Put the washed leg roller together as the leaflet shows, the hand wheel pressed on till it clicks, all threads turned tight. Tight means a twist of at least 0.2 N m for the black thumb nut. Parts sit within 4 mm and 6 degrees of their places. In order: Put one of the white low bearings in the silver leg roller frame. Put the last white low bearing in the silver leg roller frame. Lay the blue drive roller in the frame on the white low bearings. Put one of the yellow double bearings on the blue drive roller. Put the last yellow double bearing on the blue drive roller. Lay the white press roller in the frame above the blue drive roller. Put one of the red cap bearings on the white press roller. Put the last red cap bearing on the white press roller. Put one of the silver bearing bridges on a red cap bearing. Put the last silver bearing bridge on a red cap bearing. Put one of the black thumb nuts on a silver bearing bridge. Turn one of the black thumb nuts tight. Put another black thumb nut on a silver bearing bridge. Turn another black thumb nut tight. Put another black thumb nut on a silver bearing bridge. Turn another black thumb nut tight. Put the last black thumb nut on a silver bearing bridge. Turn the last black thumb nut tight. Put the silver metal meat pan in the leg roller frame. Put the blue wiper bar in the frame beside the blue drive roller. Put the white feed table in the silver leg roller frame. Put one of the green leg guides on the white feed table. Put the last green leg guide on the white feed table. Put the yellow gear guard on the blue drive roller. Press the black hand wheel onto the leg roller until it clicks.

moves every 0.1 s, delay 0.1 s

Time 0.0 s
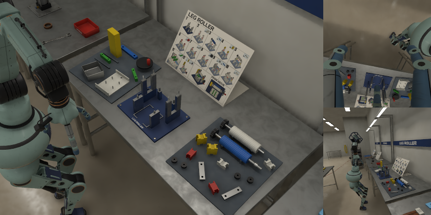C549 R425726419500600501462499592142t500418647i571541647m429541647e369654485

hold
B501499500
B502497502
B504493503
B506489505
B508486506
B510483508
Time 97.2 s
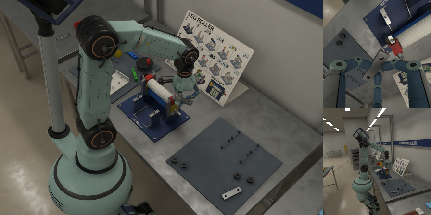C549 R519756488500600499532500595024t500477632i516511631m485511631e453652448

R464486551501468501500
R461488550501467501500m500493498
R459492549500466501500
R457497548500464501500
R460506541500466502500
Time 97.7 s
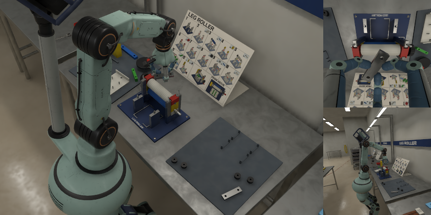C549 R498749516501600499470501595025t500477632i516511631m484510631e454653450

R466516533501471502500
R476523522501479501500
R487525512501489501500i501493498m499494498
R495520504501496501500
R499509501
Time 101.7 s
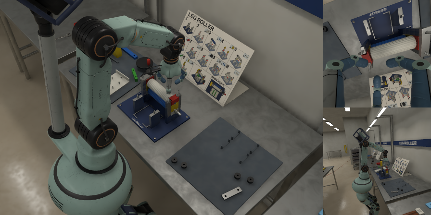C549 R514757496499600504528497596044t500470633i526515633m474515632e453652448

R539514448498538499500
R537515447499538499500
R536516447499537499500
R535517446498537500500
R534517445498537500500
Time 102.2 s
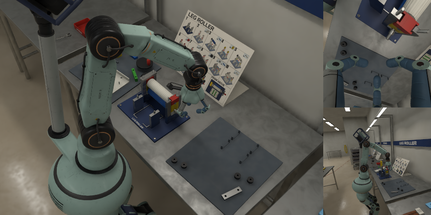C549 R534765467500600503584498554044t500470633i526515633m474515632e462654450

R532519444498537500500
R531519445498537499500
R530520444499539499500
R529521445499539500500
R528522446499538500500
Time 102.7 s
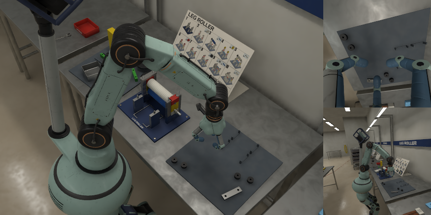C549 R550775437500600501599500485044t500470633i526515633m474515632e480660445

R527522447499538500500
R526523448499539500500
R525524449499538500500
R522524452499536500500
R519522458499533500500
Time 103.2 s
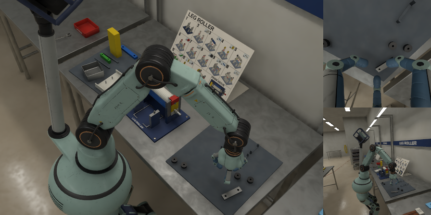C549 R564787409500600501565501424044t500470633i526515633m474515632e499671432

R514519471499524500500
R508515483499514499500
R504508492499506499500
hold
hold
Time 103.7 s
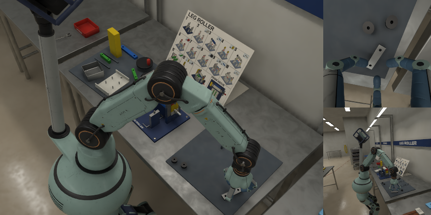C549 R568793399500600500544500410044t500470633i526515633m474515632e505677427

hold
R500509501
R500518501
R500521500
R500521500
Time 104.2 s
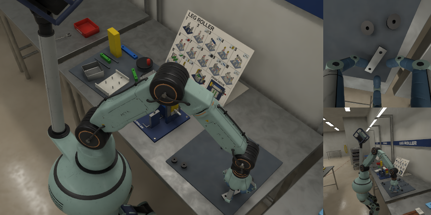C549 R568799400500600500544500410044t500470633i526515633m474515632e507679426

R500517500
R500512500
R500506500
hold
Ri497498499m503499499
Rt500503499i494496497m506496497
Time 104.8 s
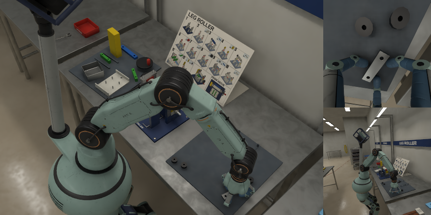C549 R568804400500600500544500410044t500470632i526515632m474515632e509682426

Rt500507497i489494495m511494495
Ri491495497m509495497
Rt500506498m506496498
Rt500505500i496497500m504497500
Rt500505499
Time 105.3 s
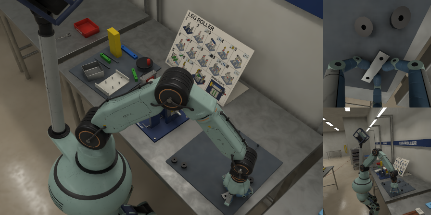C549 R568805400500600500544500410026t500475630i516510629m484510629e510682426

Rt500506499i496496499m504496499
R500500500t500507498i495495498m505495498
R500495501t500508498
R499489502m504494497
R496483510500499500500
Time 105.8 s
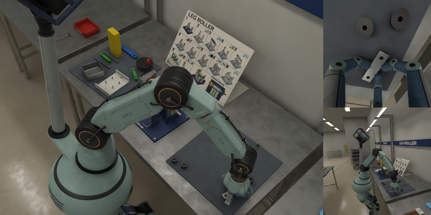C549 R567803400500600500544500410022t500477632i514510630m486510630e508681426

R491481522500498500500
R485479535500497500500t500507496i498494497
R481476544500497500500
R478475550500497500500
R476475552500496501500
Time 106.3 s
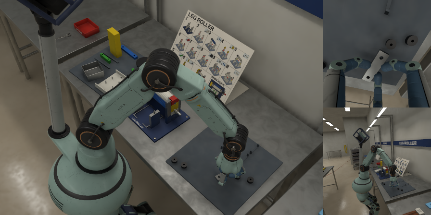C549 R559791420501600499548499412022t500476632i514510630m487510630e496669438

R476476551501496501500i498493497m502493497
R475477551501496501500
R474477552501496501500
R473478550501497501500
R471478550501497501500
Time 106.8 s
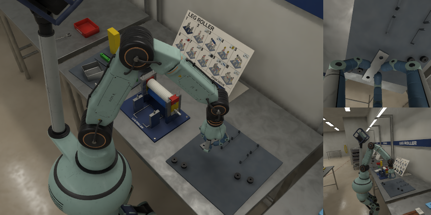C549 R546778448500600499555499416022t500476632i514510630m487510630e478659449

R471478550500496501500
R470479549500496501500i499494497
R469479550501496501500
R467479548501497501500
R466480547501497501500i499494498m501493497
